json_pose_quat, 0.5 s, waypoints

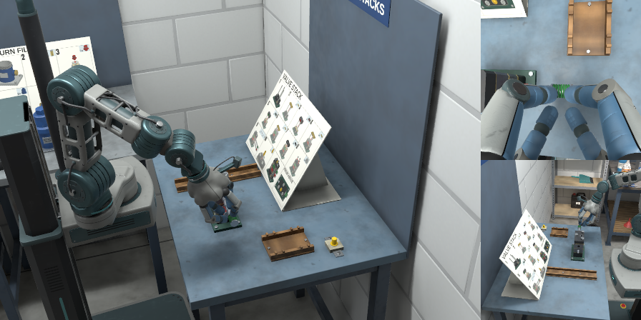R 321 -288 134, 40 10 -91, -68 -64 -37, 22, tips 0 -19 158, 20 0 158, 0 22 158, -19 0 158. Base. Camera 3 -1466 1080, 25 80 -54, 94 -33 -5
{"arm": {"position": [0.321, -0.288, 0.134], "rotation": [0.131, -0.889, 0.406, -0.167], "gripper": 0.022, "thumb": [0.000, -0.019, 0.158], "index": [0.020, 0.000, 0.158], "middle": [0.000, 0.022, 0.158], "ring": [-0.019, 0.000, 0.158]}, "base": [0.000, 0.000, 0.000]}

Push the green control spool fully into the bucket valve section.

{"arm": {"position": [0.328, -0.332, 0.114], "rotation": [0.165, -0.888, 0.405, -0.143], "gripper": 0.003, "thumb": [0.000, -0.010, 0.158], "index": [0.010, 0.000, 0.158], "middle": [0.000, 0.011, 0.158], "ring": [-0.007, 0.000, 0.158]}}
